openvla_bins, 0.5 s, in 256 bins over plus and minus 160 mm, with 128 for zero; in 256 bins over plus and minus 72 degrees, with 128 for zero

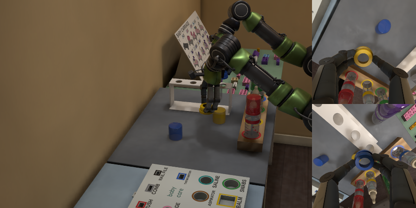R 253 -125 1671, 3 90 44, 86 -25 44, 36, tips 0 -27 145, 12 27 147, -12 26 146. L 174 3 1487, -10 90 42, -23 -44 87, 37, tips 0 27 145, 12 -27 146, -12 -27 146. Base. Camera 831, -5 -89 -45

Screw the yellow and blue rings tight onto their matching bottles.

213 89 139 128 135 133 43 128 128 128 128 128 128 128 128 128 207 80 141 128 128 128 44 128 128 128 128 128 128 128 128 128 128 128 128
